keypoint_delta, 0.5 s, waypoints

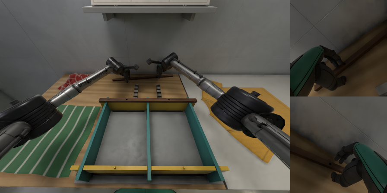R 101 386 608, -5 98 19, 1 -19 98, 32, tips 15 24 124, 24 71 125, 6 71 125, -10 40 66, -22 39 59. L -126 399 577, 3 98 19, -2 19 -98, 32, tips 15 -24 124, 24 -70 126, 6 -71 125, -10 -40 66, -21 -39 59. Base. Head 0 31. Camera 1199, 0 71 70, 100 0 0

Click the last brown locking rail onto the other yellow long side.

R500516509499500497499498505t500500500m500500500r500500500l500500500 L500501500500499505500501496t500500500i501499500m500500500r500500499l500500500 B500500500 E500499
